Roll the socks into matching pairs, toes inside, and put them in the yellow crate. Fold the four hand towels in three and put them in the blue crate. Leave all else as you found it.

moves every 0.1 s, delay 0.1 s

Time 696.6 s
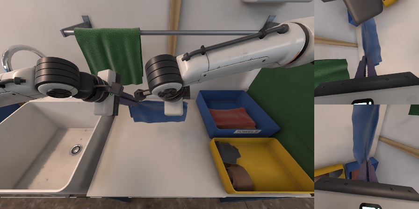C545 R525580331531578555500443582005e577511297 L478580331537576553500557418006e382539275 E500545

hold
hold
hold
hold
hold
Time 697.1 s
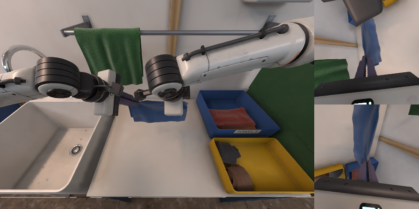C545 R525580331531578555500443582005e577511297 L478580331537576553500557418006e382539275 E500545

hold
hold
R500500500500496506500
R499500500500493511500
R500500500501492512500
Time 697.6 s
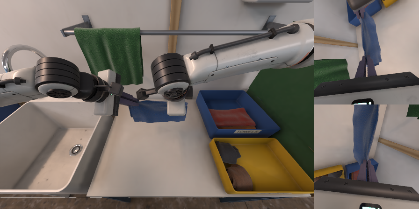C545 R525580331524580555500443582005e580512296 L478580331537576553500557418006e382539275 E500545

R499500500501491512500
R498500500500491512500
R499500500500492512500
R499500500500492512500
R500500500500492511500
